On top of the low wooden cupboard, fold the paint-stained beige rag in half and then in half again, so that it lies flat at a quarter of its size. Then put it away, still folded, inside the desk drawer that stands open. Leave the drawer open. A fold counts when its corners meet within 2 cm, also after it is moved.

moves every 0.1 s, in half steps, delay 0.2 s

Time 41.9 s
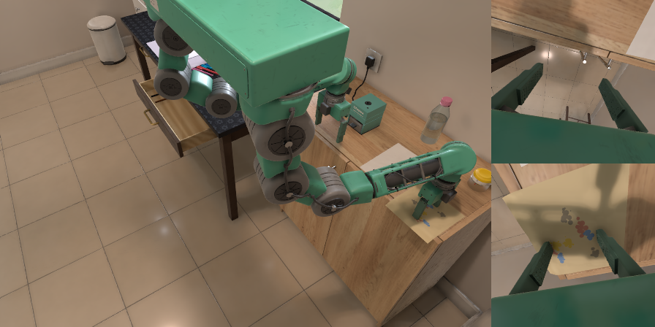C547 R638737411500600500585500552080e547677387 L568712481500600500553500415104e475670478

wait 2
R494486496
R488472493500500500490
R481462487503502488482
R471468480505504476500
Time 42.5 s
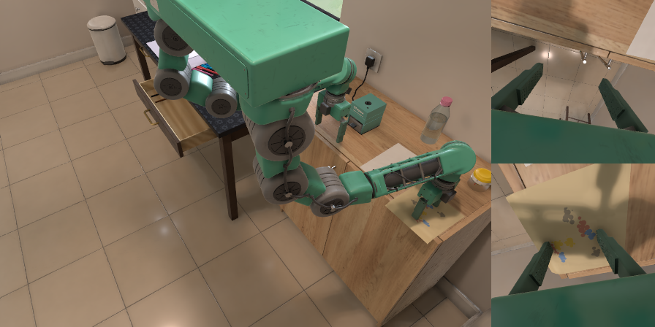C547 R637735411500600500585500552080e546677386 L568712481500600500553500415104e475670478

R460482474508508459500
R454496471509510449500
R452502469511510443500
R454500467511510443500
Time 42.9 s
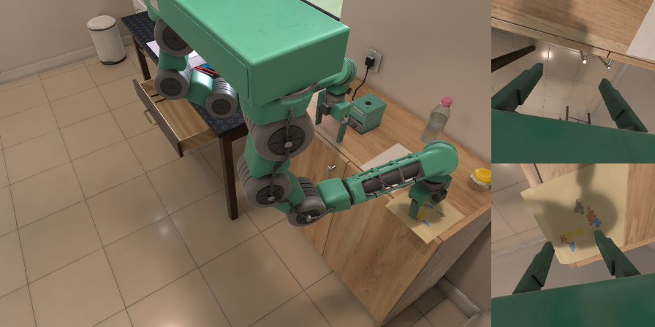C547 R631730406521598503585480549069e532682382 L568712481500600500553500415104e476670478

R454498467511510441500
R454494467511510441500
R458494470511510441500
R473498480511510443500
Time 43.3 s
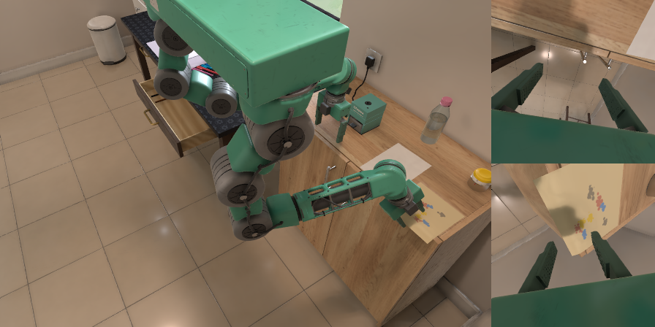C547 R622730400557582507573445541062e498684374 L568712481500600500553500415104e476670478

R502516502511506457500
R529534522508502473500
R548538531505502486500
R548534531504500492500
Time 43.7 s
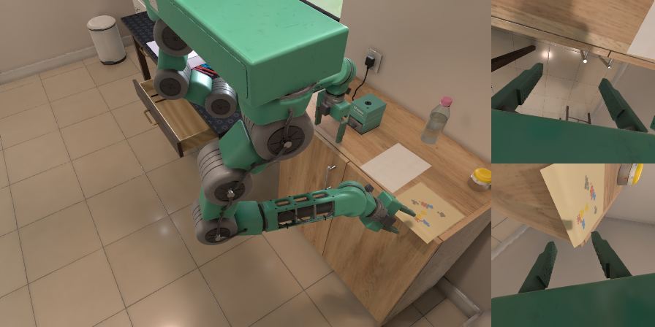C547 R618731397581558508553422532062e477679368 L567712481500600500553500415104e476670478

R533524522
R519516513
R508508506500500500500
hold
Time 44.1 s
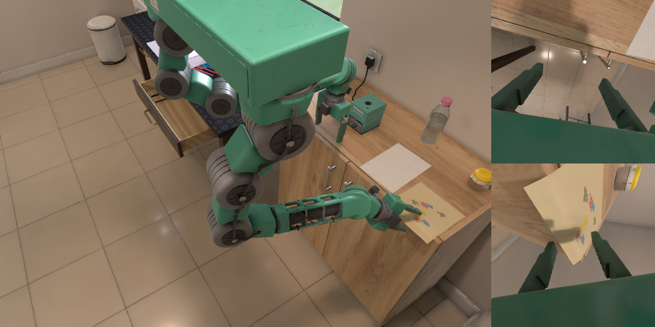C547 R627737403584554509549418530062e485683368 L568712481500600500553500415104e475670478

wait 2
R500500500500500500460
R500500500500500500460
R500500500500500500460
hold
R500500500500500500460
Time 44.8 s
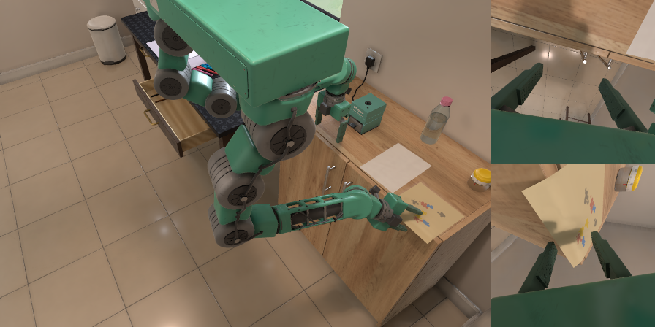C547 R627738403584554509549418530062e486684369 L568712481500600500553500415104e475670478

R500500500500500500460
R500500500500500500460
R500500500500500500466
hold
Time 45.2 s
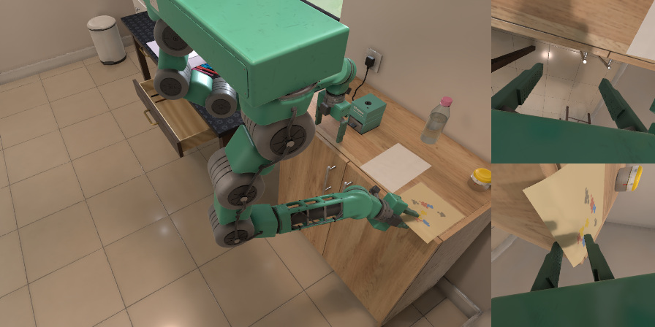C547 R627738403584554509549418530034e486684369 L568712481500600500553500415104e475670478

hold
hold
hold
hold
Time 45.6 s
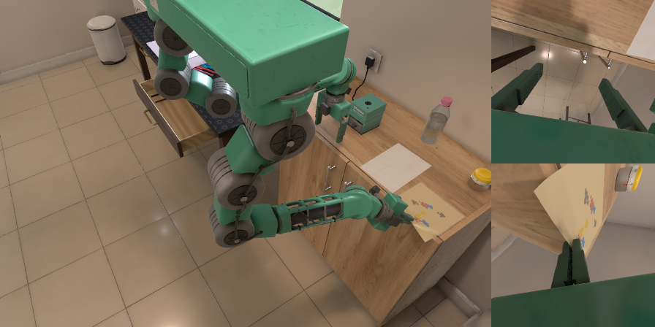C547 R627738403584554509549418530002e486684369 L568712481500600500553500415104e475670478

hold
R500494500
R502484502
R506472504494500506500
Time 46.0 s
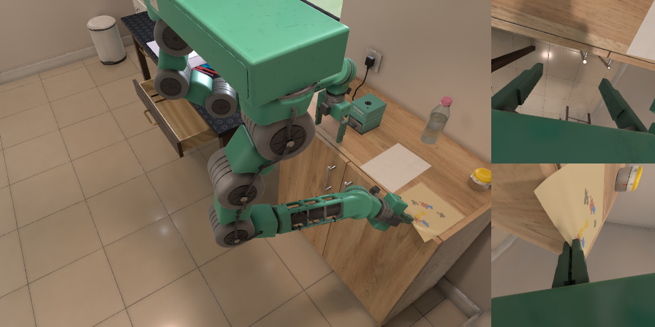C547 R627738403584554509549418530002e486684369 L568712481500600500553500415104e475670478

R512462505485500523500
R521458511476500537500
R527460518473500546500
R531468522471500548500
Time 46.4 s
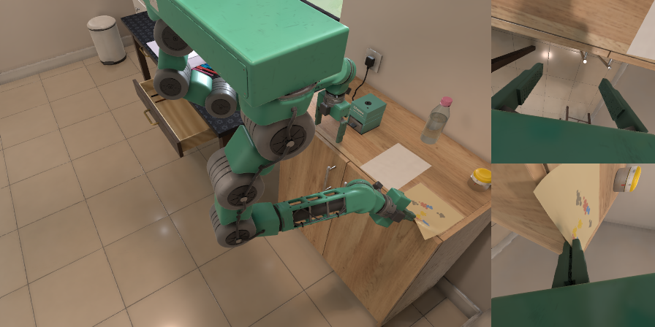C547 R628733403581559506554423534002e489684369 L567712481500600500553500415104e475670478

R535474524471500548500
R533478522474500542500
R527484518482502531500
R513494511489502519500
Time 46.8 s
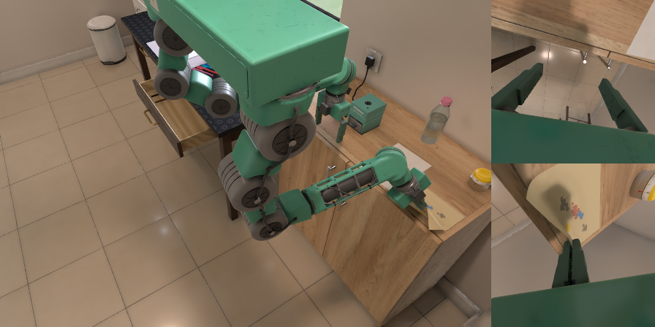C547 R635726407558581492574451547002e511686376 L568712481500600500553500415104e475670478

R504500504494500508500
hold
hold
hold
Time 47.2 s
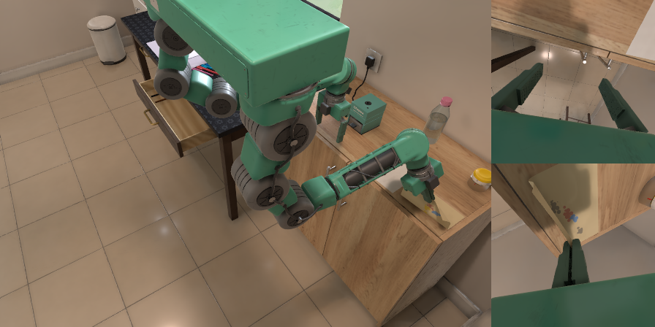C547 R638724410546588484580467550002e524684382 L568712481500600500553500415104e475670478

hold
R500500500500500502500
R508500506494500508500
R519500511489500517500
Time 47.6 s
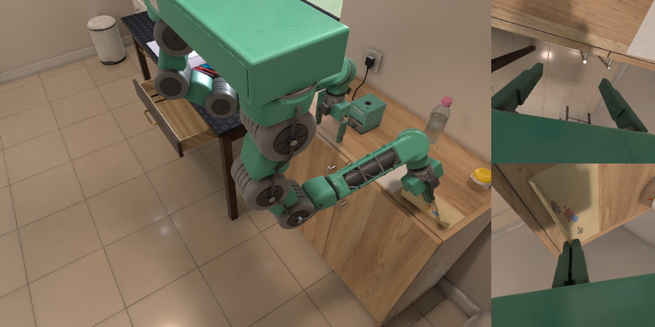C547 R638724410545588484580467550002e524684382 L568712481500600500553500415104e475670478

R535504520480500531500
R544510527474500542500
R544514527473500544500
R533518522474500540500
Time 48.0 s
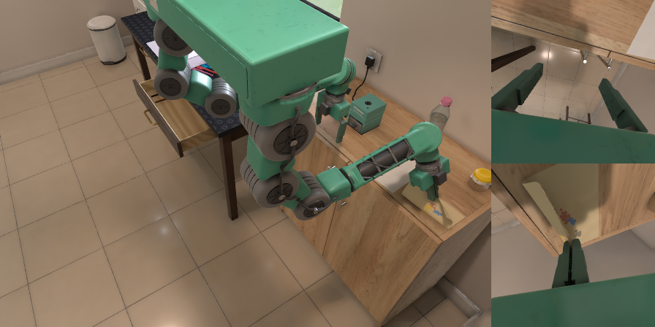C547 R643726412531592475584485553002e534681387 L567712481500600500553500415104e475670478

R525524517478500535500
R523532515482500529500
R521538515487500521500
R513536509
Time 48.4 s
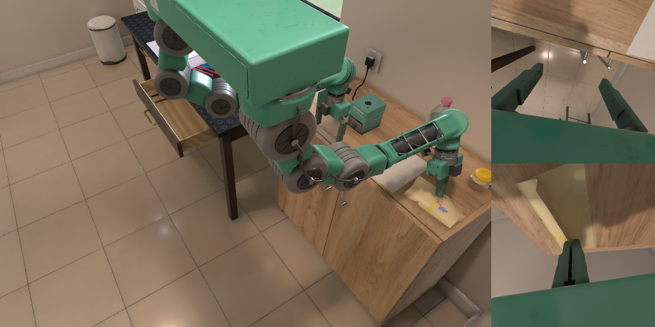C547 R650730417506591459584518552002e559668400 L568712481500600500553500415104e475670478

R504526506498500504523
R500516500500500500500
hold
hold
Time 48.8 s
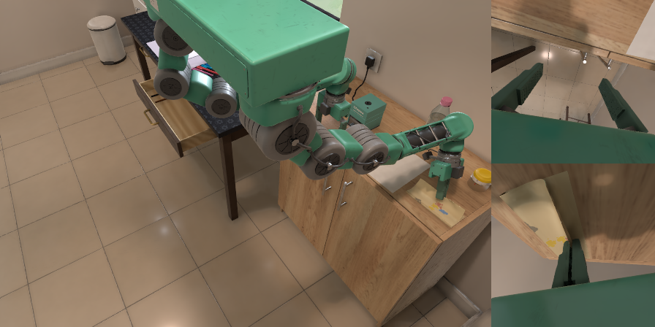C547 R652736418499589455582527551002e570658406 L568712481500600500553500415104e475670478

hold
hold
hold
hold
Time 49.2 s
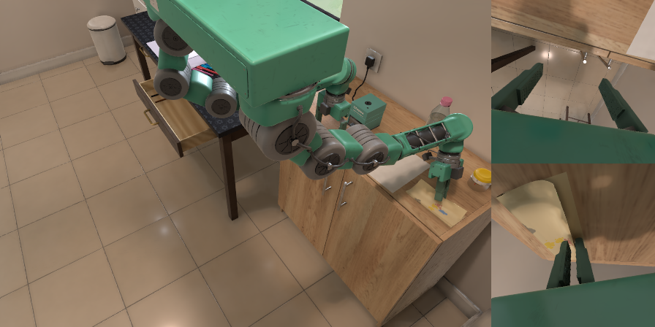C547 R652736418499590455582526551015e570658406 L568712481500600500553500415104e475670478

R500498500500500500540
R504490502500500500540
R506480504500502500540
R506470504504512498540
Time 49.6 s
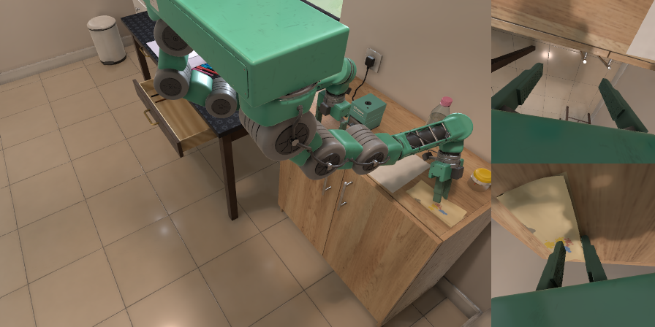C547 R652736418499590455582526551033e570658406 L568712481500600500553500415104e475670478

R500466502508528494534
R494476498511550487500
R488490497515568483500
R488498497517578483500
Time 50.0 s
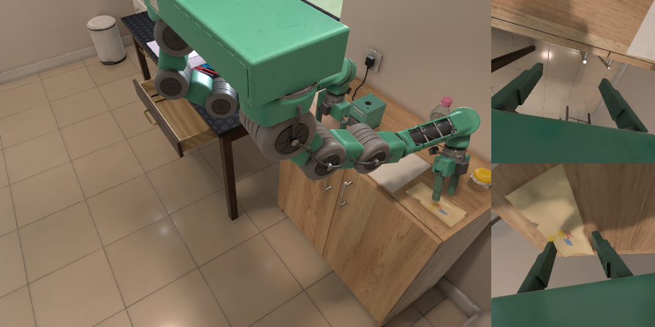C547 R653730419497591459589521540065e571657405 L568712481500600500553500415104e475670478

R486500497517580483500
R486500497517582481500
R486502497519582481500
R488502495519582481500
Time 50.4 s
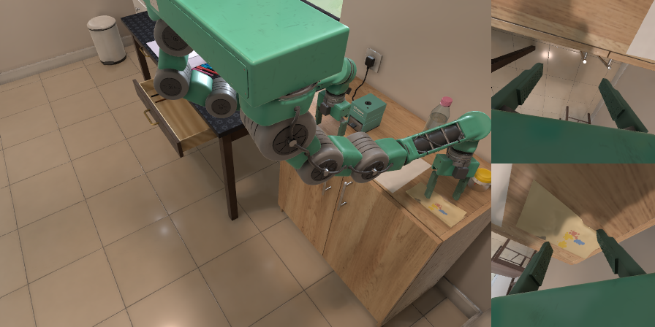C547 R650729419490596474599507490080e570661401 L568712481500600500553500415104e475670478

R490500495517580483500
R492500496517574483500
R492500496515568485500
R494500496511552487500
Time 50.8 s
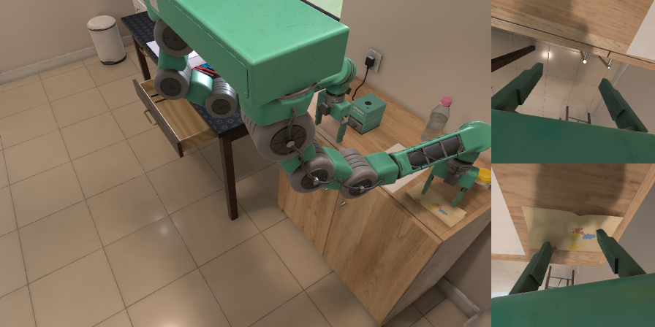C547 R648729418493599491578500438080e563669394 L568712481500600500553500415104e475670478

R496500498508536492500
R500500500504518496500
hold
hold
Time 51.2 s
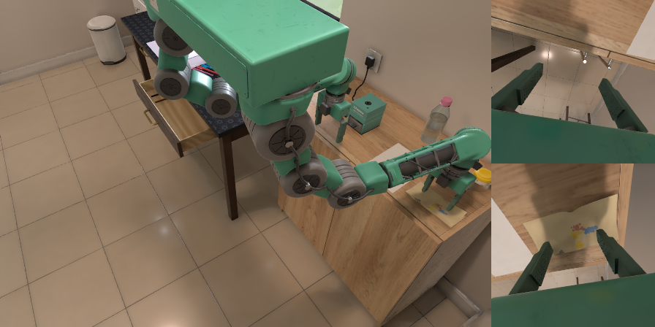C547 R647729417500600500554500416080e557674391 L568712481500600500553500415104e475670478

hold
R502508500500496500500
R504518500500494500500
R504528500500492500500
R506530500500492500500
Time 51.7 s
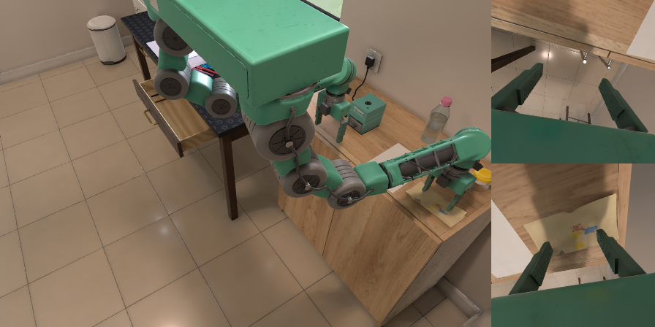C547 R647730417500600500554500416080e557675390 L568712481500600500553500415104e475670478

R504524500
R504516500
R500514500
R500510500500498500500
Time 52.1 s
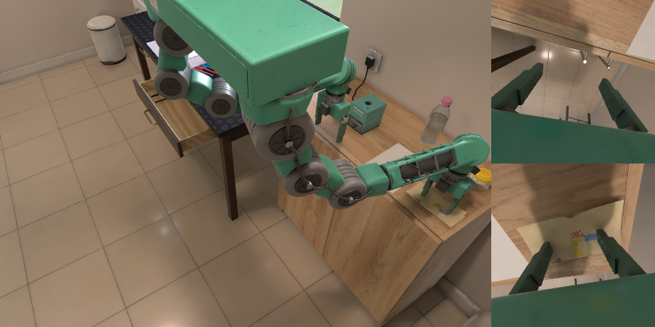C547 R648735417500600500558500418080e557675390 L568712481500600500553500415104e475670478

R498504498500492500500
R494504496500484500500
R490504495500468500500
R486504493500452500500
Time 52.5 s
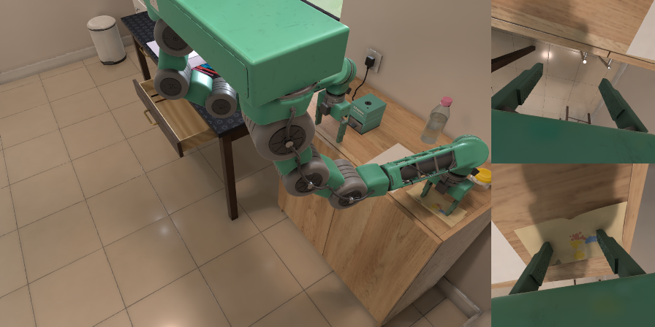C547 R648737417500600500559500419080e557675390 L568712481500600500553500415104e475670478

R484504493500440502500
R483504491500434502500
R483504491500430500500
R482504493500430500500
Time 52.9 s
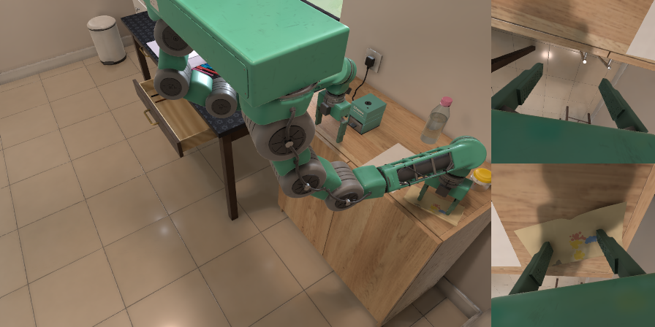C547 R646737416500600500580500440080e555676390 L568712481500600500553500415104e475670478

R480504493500430500500
R481504491500432502500
R481504491500432500500
R481504491500432500500
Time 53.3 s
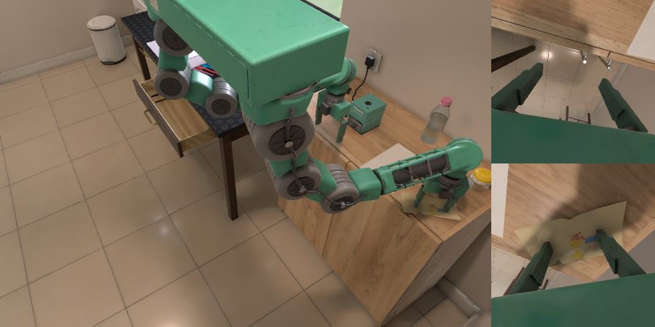C547 R643737414500600500599500484080e552677388 L568712481500600500553500415104e475670478

R482504493500432500500
R483504491498438500500
R488504493498452500500
R490502495500468500500
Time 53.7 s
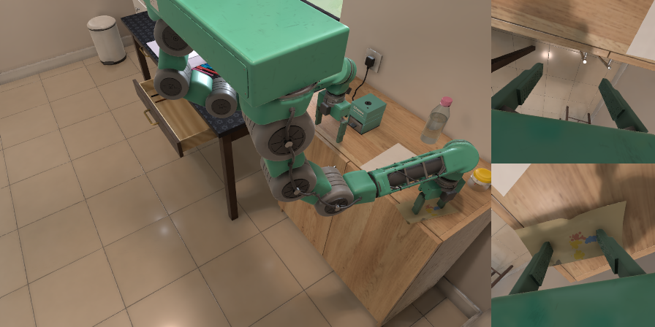C547 R640737413500600501595500531080e549678387 L568712481500600500553500415104e475670478

R490486497500484502500
R488470493500494500490
R483460489501500488482
R473466480504504474500
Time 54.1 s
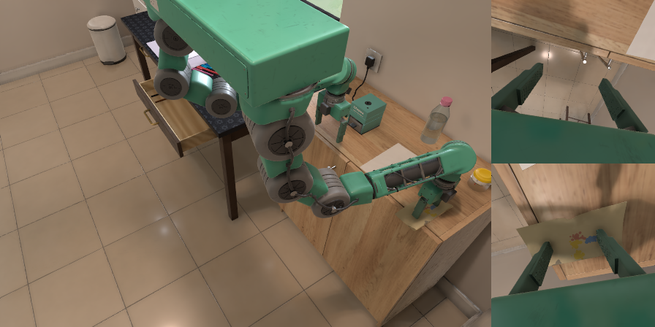C547 R638736411500600500585500553080e547679387 L568712481500600500553500415104e475670478

R458484472508508459500
R454496467509510449500
R454502467511510445500
R454500467511510443500
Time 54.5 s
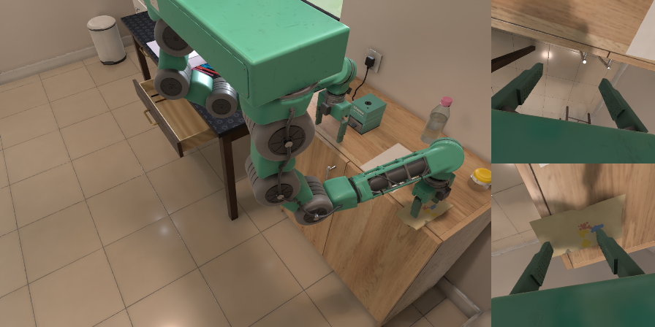C547 R633729408516599503585485551076e532684383 L568712481500600500553500415104e476670478

R452496465511510441500
R452494465511512441500
R458496468513512441500
R473498478513510443500
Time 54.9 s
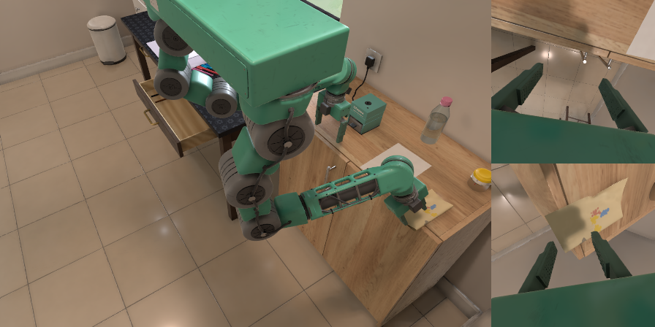C547 R624729401553585506575450543062e499686374 L568712481500600500553500415104e476670478

R500514500509506457500
R527532520508502473500
R548538531505500484500
R546536529504500492500
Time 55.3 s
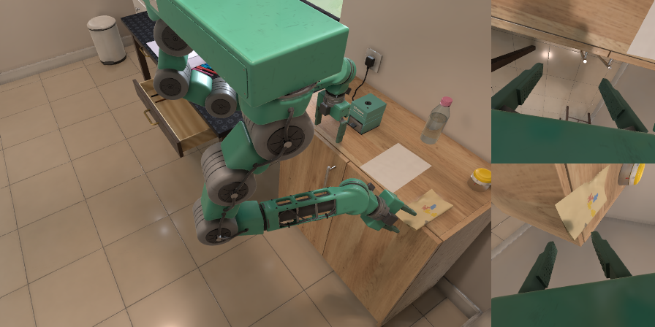C547 R617730397579560507555423533062e477680368 L567712481500600500553500415104e476670478

R533524520
R519516513502500498500
R508508508
R502504502500500500500
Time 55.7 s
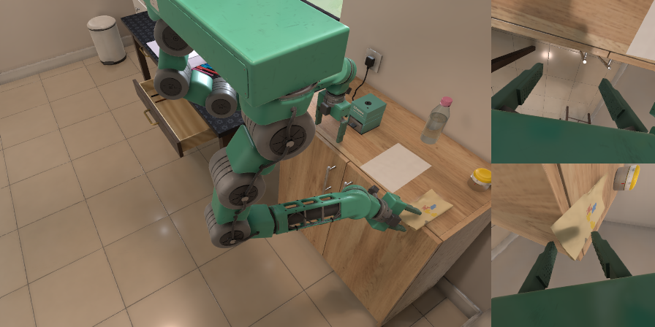C547 R626736402584554509549419531062e485684368 L568712481500600500553500415104e475670478

hold
hold
hold
R500500500500500500460
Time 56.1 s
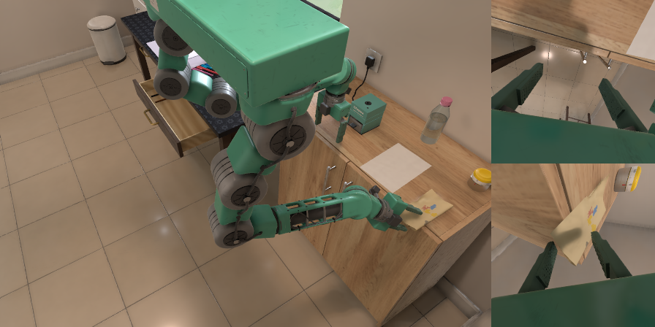C547 R627737403584553509549418531062e486684369 L568712481500600500553500415104e475670478

R500500500500500500460
R500500500500500500460
hold
R500500500500500500460
R500500500500500500460
R500500500500500500460
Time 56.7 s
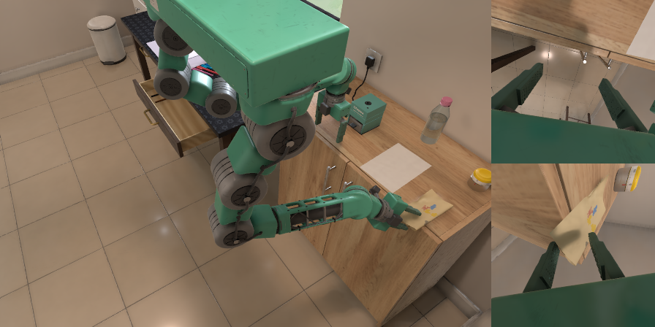C547 R627737403584553509549418531049e486684369 L568712481500600500553500415104e475670478

R500500500500500500465
hold
hold
hold
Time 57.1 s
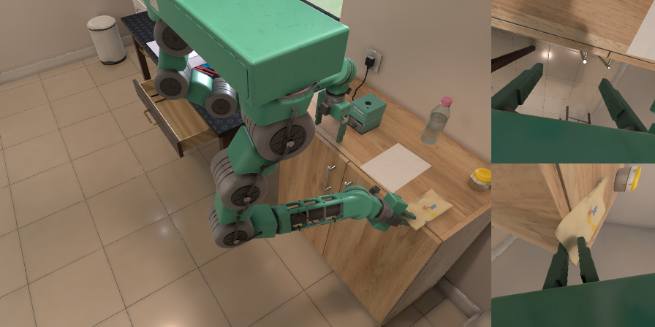C547 R627737403584553509549418531013e486684369 L568712481500600500553500415104e475670478

hold
hold
hold
R500494500
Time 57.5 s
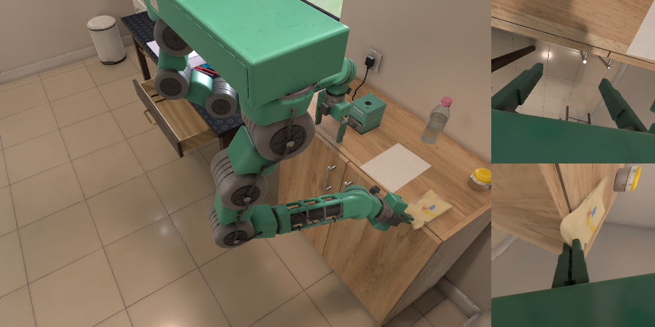C547 R628737403584553509549418531002e486684369 L568712481500600500553500415104e475670478

R500484500500502500500
R506468504494502508500
R512456507485502523500
R523450513476500535500
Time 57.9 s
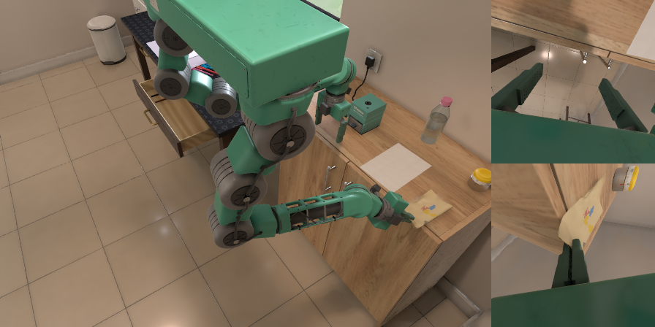C547 R627735403584554508549418530002e486684368 L568712481500600500553500415104e475670478

R529452516473500544500
R533460522471500548500
R536468526471500550500
R533476524475500544500
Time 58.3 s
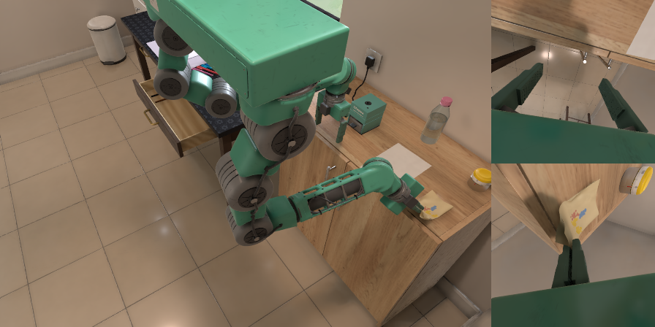C547 R632726405569573498567438542002e498687372 L568712481500600500553500415104e475670478

R529482520482500531500
R517492511489500519500
R504498504
hold
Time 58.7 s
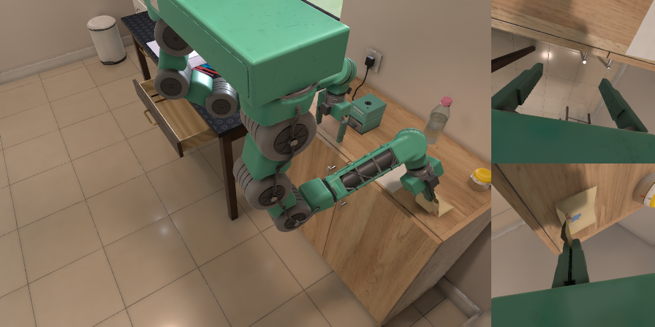C547 R639721410548587485579465550002e522686381 L568712481500600500553500415104e475670478

hold
hold
R510500505495500510500
R521502511487500521500
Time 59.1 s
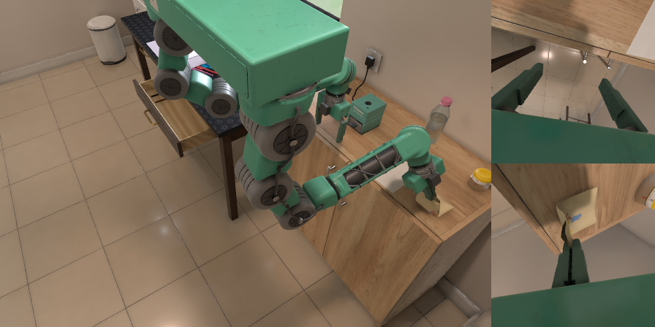C547 R639721410546587484580467550002e525686383 L568712481500600500553500415104e475670478

R539504520478500533500
R546512525473500544500
R544518525473502546500
R533524520476500539500
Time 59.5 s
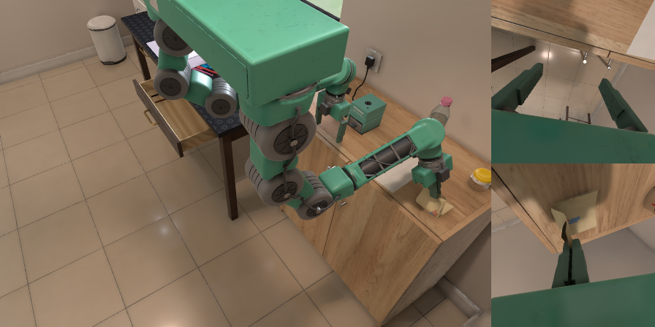C547 R644723412530592474584487553002e536682388 L568712481500600500553500415104e475670478

R525530515478500535500
R521538511482500529500
R523546511489500519500
R514542507496500508500
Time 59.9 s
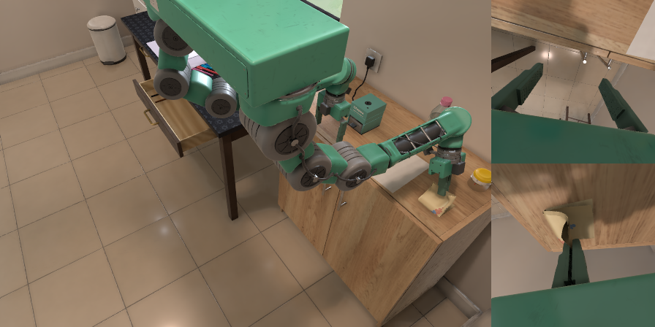C547 R651728416504591458583520552002e560668400 L568712481500600500553500415104e475670478

R504532502500500502523
R500518500
hold
hold
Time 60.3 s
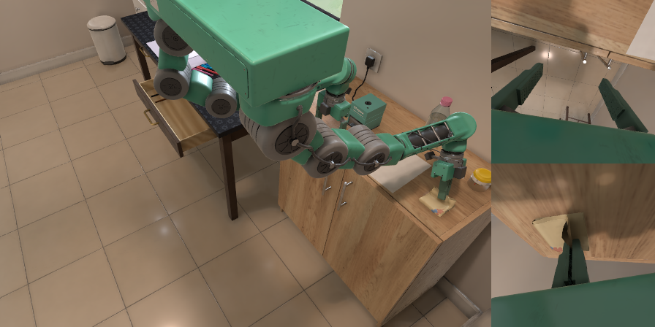C547 R653735417498589455582527551002e571659405 L568712481500600500553500415104e475670478

hold
hold
R500500500500500500521
R502492502
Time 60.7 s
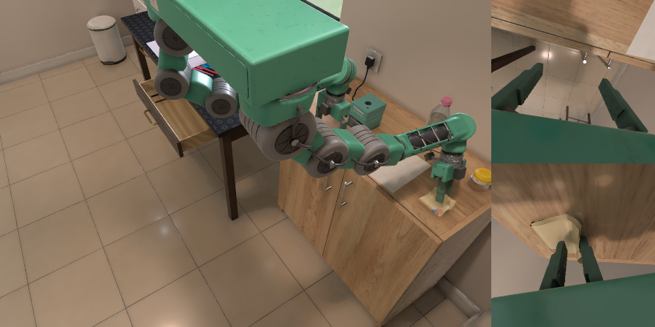C547 R653736417499590456582526551025e571659405 L568712481500600500553500415104e475670478

R506480504
R510470505502510498500
R510464505504522494500
R508472506509544489500
